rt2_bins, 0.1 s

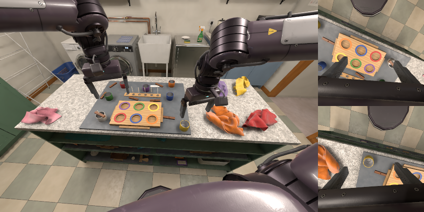R 369 -248 250, 0 0 -100, 0 100 0, 110. L 504 70 317, 0 0 -100, 0 100 0, 110. Base. Camera 130 -23 599, 66 -18 -73, -26 -96 0

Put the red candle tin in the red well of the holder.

0 128 128 128 128 128 128 0 128 128 128 128 128 128 0 145 143 121
